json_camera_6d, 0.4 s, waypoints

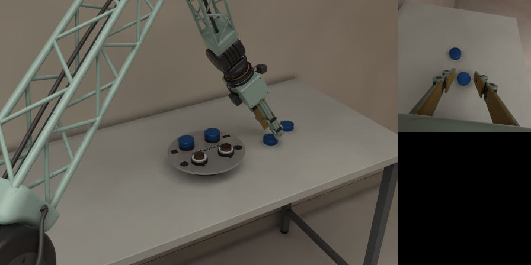R 239 -20 1436, 49 62 62, 43 45 -78, 62. Base. Camera 787, -4 -86 -51
{"arm": {"position": [0.239, -0.020, 1.436], "rotation": [0.759, -0.649, 0.052, 0.434, 0.445, -0.783], "gripper": 0.062}, "base": [0.000, 0.000, 0.000]}

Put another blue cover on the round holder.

{"arm": {"position": [0.239, 0.002, 1.450], "rotation": [0.759, -0.649, 0.051, 0.434, 0.446, -0.783], "gripper": 0.062}, "base": [0.000, 0.000, 0.000]}
